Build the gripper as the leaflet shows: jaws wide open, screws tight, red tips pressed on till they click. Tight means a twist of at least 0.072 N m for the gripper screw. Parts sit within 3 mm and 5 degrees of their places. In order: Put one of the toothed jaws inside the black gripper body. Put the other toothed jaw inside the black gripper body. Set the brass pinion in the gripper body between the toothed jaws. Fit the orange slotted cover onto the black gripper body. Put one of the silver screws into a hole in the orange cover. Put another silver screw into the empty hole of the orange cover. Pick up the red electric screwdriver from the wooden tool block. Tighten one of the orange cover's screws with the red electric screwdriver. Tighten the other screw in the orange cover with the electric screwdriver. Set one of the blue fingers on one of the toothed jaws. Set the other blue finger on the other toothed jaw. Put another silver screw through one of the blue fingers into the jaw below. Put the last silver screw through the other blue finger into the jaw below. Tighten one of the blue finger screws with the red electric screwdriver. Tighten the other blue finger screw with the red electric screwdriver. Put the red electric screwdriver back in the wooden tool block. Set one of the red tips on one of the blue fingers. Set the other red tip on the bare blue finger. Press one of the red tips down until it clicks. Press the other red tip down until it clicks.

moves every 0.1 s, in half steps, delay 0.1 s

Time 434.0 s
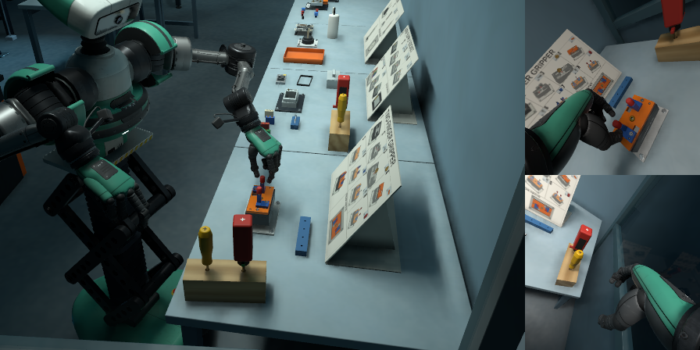C534 R433652435500600500591500458065t515506624i523587626m506587625r490540566l479539559e332635445 L502689530499600497422501562016t515475624i515431625m506457574r490460566l478460559e481642632

L500464498504500501500
L500472500504500501500
L500484500
L500492500
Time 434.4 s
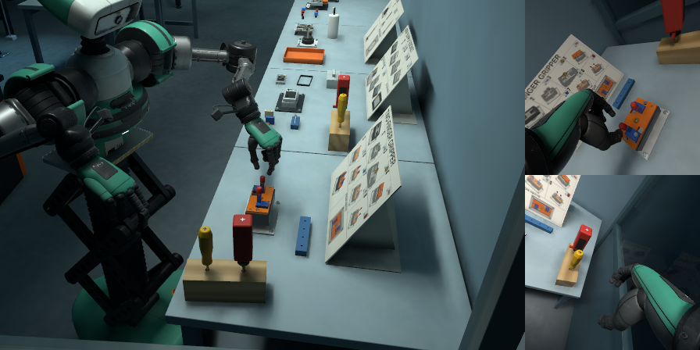C534 R433652435500600500591500458065t515506624i523587626m506587625r490540566l479539559e332635445 L502682530500600500422500562016t515475624i515431625m506457574r490460566l479461559e482640631

hold
hold
Lt504498501i500496501m500500501
Lt528485498i500479500m499499515r500501505l500500501
Lt547466485i503451491m498470546r498491534l500500514
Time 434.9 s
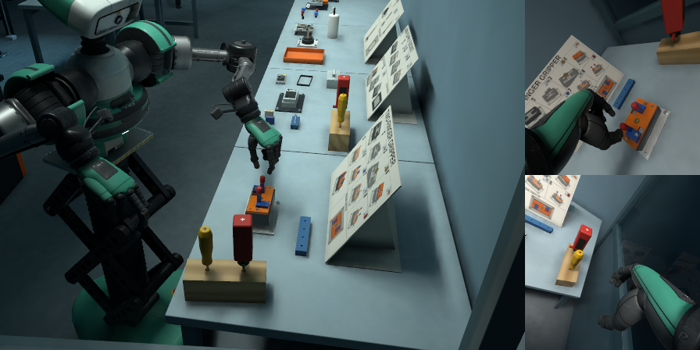C534 R433652435500600500591500458065t515506624i523587626m506587625r490540566l479539559e332635445 L502682530500600500422500562016t518474625i515429626m506457575r490460566l479461559e482639631

Lt547448468i505439478m497417544r493449554l492479540
Lt521441457i509451476m499398515r493405532l483437538
Lt495451462i509472479m500422486r494405498l478422514
Lt486470476i507488489m501467482r498441477l486440491
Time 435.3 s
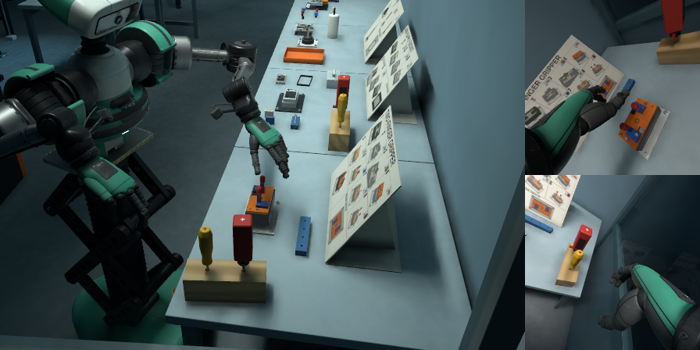C534 R433652435500600500591500458065t515506624i523587626m506587625r490540566l479539559e332635445 L502682530500600500422500562035t570416589i522365605m503369620r483392620l467424605e482639631

Lt494490491i502499499m501494494l497481491
Lt497506505i494522518m500520512r500504503l501496496
Lt494522513i490555530m499568515r502544521l503520510
Lt483535513i492581523m501596483r506589505l511557504
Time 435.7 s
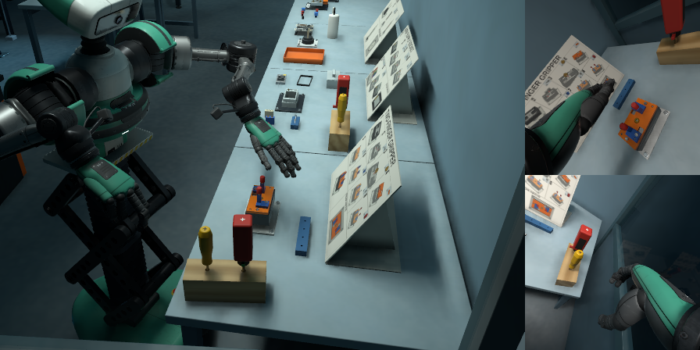C534 R433652435500600500591500458065t515506624i523587626m506587625r490540566l479539559e332635445 L502682530500600500422500562019t558401578i522370610m504364616r483361603l460386593e482639631

Lt471544503i497571508m502579457r507590466l516573477
Lt472538494i500542498m503538456r505558450l514555461
Lt481524494i501515497l508520462
Lt490512496i500504499m500502493r501503488l504502483
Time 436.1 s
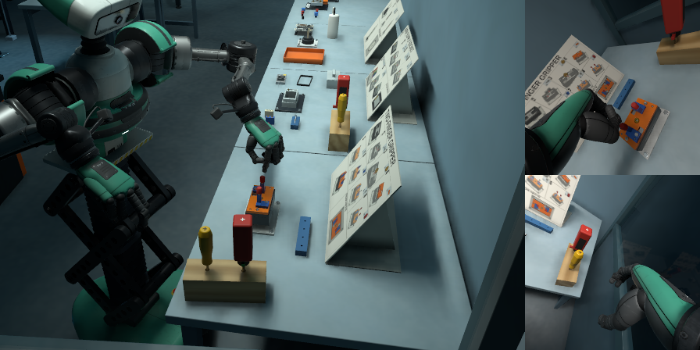C534 R433652435500600500591500458065t515506624i523587626m506587625r490540566l479539559e332635445 L502682530500600500422500562000t529448584i516447626m506456581r490459576l476461571e482639631

Lt496503498i501505499m500500495r500500494l501499494
L500504502t497502499i500503499
L497514506t498501499i500502499l500500499
L497520506r500500499
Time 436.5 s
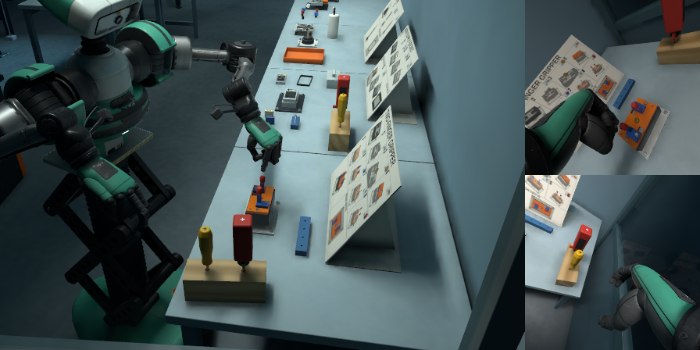C534 R433652435500600500591500458065t515506624i523587626m506587625r490540566l479539559e332635445 L502682530500600500422500562000t522455581i517452625m506456575r490459567l478461560e482639631

L497520504
L500516500i500501500
L500514500i500502500
L502512500i500501500
